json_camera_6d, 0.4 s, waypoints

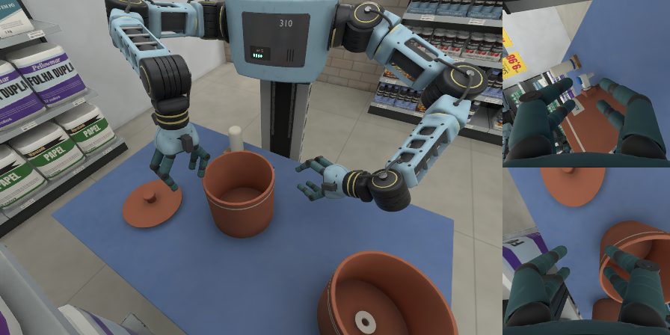R -157 17 528, -5 78 63, 72 -41 56, 52, tips 18 -34 131, 19 34 131, -19 34 131, -19 -34 131. L 152 26 642, -58 -9 81, 14 97 21, 36, tips 19 26 131, 19 -27 131, -19 -24 130, -19 24 130. Base. Camera 596, -5 -69 -72
{"right": {"position": [-0.157, 0.017, 0.528], "rotation": [-0.690, -0.479, 0.543, 0.723, -0.406, 0.559], "gripper": 0.052, "thumb": [0.018, -0.034, 0.131], "index": [0.019, 0.034, 0.131], "middle": [-0.019, 0.034, 0.131], "ring": [-0.019, -0.034, 0.131]}, "left": {"position": [0.152, 0.026, 0.642], "rotation": [0.801, -0.236, 0.551, 0.140, 0.967, 0.212], "gripper": 0.036, "thumb": [0.019, 0.026, 0.131], "index": [0.019, -0.027, 0.131], "middle": [-0.019, -0.024, 0.130], "ring": [-0.019, 0.024, 0.130]}, "base": [0.000, 0.000, 0.000]}

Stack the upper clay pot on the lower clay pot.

{"right": {"position": [-0.275, 0.005, 0.593], "rotation": [-0.518, -0.586, 0.623, 0.855, -0.361, 0.372], "gripper": 0.052, "thumb": [0.018, -0.034, 0.132], "index": [0.019, 0.034, 0.131], "middle": [-0.019, 0.034, 0.131], "ring": [-0.019, -0.034, 0.131]}, "left": {"position": [0.236, 0.049, 0.537], "rotation": [0.912, 0.256, 0.321, -0.121, 0.915, -0.386], "gripper": 0.036, "thumb": [0.019, 0.026, 0.131], "index": [0.019, -0.026, 0.131], "middle": [-0.019, -0.025, 0.131], "ring": [-0.019, 0.025, 0.130]}, "base": [0.000, 0.000, 0.000]}
